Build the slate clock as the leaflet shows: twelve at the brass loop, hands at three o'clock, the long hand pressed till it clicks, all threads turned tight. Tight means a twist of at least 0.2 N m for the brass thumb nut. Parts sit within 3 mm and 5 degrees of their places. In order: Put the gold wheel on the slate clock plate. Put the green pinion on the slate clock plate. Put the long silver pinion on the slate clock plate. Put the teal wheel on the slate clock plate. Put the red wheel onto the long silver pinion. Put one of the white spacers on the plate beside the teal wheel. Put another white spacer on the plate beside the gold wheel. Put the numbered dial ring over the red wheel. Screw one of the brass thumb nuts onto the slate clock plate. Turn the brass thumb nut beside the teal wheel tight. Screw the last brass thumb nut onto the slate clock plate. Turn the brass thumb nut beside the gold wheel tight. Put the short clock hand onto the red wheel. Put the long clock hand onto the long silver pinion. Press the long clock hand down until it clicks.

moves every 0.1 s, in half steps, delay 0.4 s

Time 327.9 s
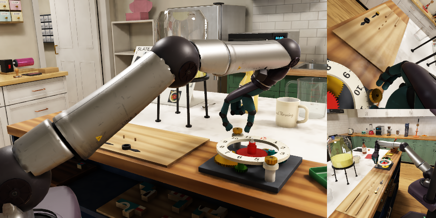C515 R549571463501600501413500550037t515520624i523572626m506573625r490540566l479539560e503519401

Rt500502500i500497500m500498500
R498502497t500504500i500494500m500495500
R498504497i500494500
R498504497t500504500i500494500m500495500
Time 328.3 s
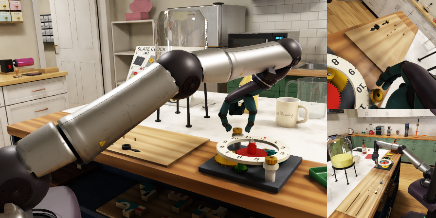C515 R549571463500600500409500541037t515520624i523572626m506573625r490540566l479539560e504524404

R498504497t500503500i500494500m500495500
Rt500503500i500494500m500495500
Rt500503500i500499499m500495500
R500500497t500504500i500500499m500495500
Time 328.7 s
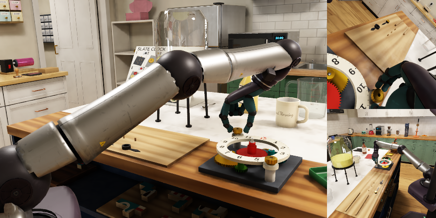C515 R549572463499600500409499541029t515524624i523566626m506568625r490540566l479539560e504524404

Rt499500500i500497499m500499500
R500500497500504500500t500505499i499493499m500498499r500501499l500500499
R498500497500510500500t500509498i499490498m499495497r500500497l500500497
R499498496500522500500t501513496i498489497m499493496l501500497
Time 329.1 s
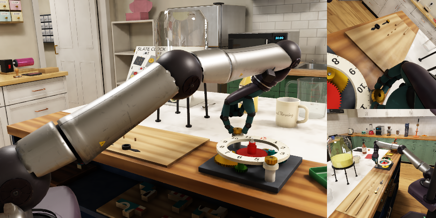C515 R549572463499600500409499541022t515527624i524564626m506563626r490540566l479539560e504524404

R499498496499534498500i498490497m500494497r500500497
R500498497502552499500r500500497l501501497e476434460
R500498497502570499500t502512497
R500498497502592499500r500500497l500500498
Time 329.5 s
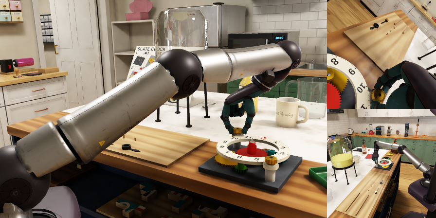C515 R549573463499600500410499544019t515528624i524562626m506562625r490540564l479539558e504523404

R500498497500610500500r500501497l500500498
R498498497500622500500
R498498497502626499500
R499498496500626497500r500501498l500501498
